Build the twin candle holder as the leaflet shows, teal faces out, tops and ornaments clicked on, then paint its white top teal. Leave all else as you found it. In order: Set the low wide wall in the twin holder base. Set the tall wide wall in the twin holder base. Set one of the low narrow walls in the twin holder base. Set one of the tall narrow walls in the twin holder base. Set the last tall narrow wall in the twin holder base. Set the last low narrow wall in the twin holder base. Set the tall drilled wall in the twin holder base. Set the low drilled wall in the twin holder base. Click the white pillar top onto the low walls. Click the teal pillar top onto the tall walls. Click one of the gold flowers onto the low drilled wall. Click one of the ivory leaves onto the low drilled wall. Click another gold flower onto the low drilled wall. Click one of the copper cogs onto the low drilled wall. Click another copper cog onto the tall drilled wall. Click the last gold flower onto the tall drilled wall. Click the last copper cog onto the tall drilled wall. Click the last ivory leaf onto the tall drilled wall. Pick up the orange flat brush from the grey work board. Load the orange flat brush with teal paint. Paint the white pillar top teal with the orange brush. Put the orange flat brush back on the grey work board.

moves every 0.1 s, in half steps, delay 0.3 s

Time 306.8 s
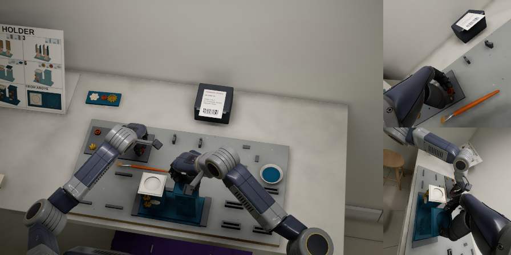C554 R488860459500600500423500564042t515519624i524576625m506575625r490540566l479539559e565835397 L450891510500600500483500402015t515470625i524440625m507440625r491460558l479462554e391863431

hold
L496488491507506505500
L490478481514512510500e472500493
Rm500503501 L480472471519516513500
L475472462521520516500
L471480453522522518500
L470488449524522520500
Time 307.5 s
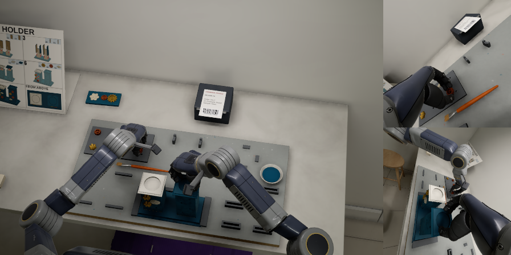C554 R488860460500600500423500564042t515519624i524575625m506575625r490540566l479539559e565835397 L448888507495600507476506403015t515470625i524440625m507440625r491460558l479462554e388863431

Rm500503501 L468494447524522520500
L467500445524522518500e445524453
L469502443524524518500
Ri499499500m500504501 L471504442524524520500
L473506442524522520500
